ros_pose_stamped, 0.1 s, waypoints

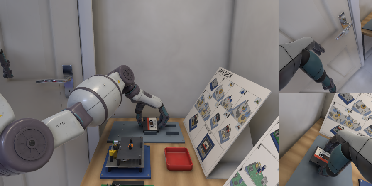R 679 -603 834, 20 4 -98, 30 -95 2, 60, tips 21 16 153, 30 96 155, 6 97 155. L 412 -63 1054, 0 0 -100, -100 0 0, 119, tips 21 13 152, 30 -130 154, 6 -130 154. Camera -201 -844 1215, 92 30 -26, 31 -95 -1
right_pose: {position: {x: 0.6786, y: -0.6027, z: 0.8344}, orientation: {x: -0.983, y: -0.153, z: -0.104, w: 0.005}}
right_gripper: {position: 0.0604}
right_thumb: {thumb_x: 0.0212, thumb_y: 0.0160, thumb_z: 0.1533}
right_index: {index_x: 0.0297, index_y: 0.0965, index_z: 0.1547}
right_middle: {middle_x: 0.0058, middle_y: 0.0971, middle_z: 0.1545}
left_pose: {position: {x: 0.4116, y: -0.0629, z: 1.0542}, orientation: {x: -0.707, y: 0.707, z: -0.001, w: 0.002}}
left_gripper: {position: 0.1190}
left_thumb: {thumb_x: 0.0214, thumb_y: 0.0135, thumb_z: 0.1519}
left_index: {index_x: 0.0299, index_y: -0.1296, index_z: 0.1536}
left_middle: {middle_x: 0.0058, middle_y: -0.1301, middle_z: 0.1545}

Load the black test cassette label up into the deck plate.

right_pose: {position: {x: 0.6799, y: -0.6029, z: 0.8416}, orientation: {x: -0.987, y: -0.155, z: -0.048, w: -0.005}}
right_gripper: {position: 0.0446}
right_thumb: {thumb_x: 0.0224, thumb_y: 0.0316, thumb_z: 0.1522}
right_index: {index_x: 0.0298, index_y: 0.0863, index_z: 0.1536}
right_middle: {middle_x: 0.0057, middle_y: 0.0909, middle_z: 0.1533}
left_pose: {position: {x: 0.4114, y: -0.0632, z: 1.0546}, orientation: {x: -0.707, y: 0.707, z: -0.005, w: 0.008}}
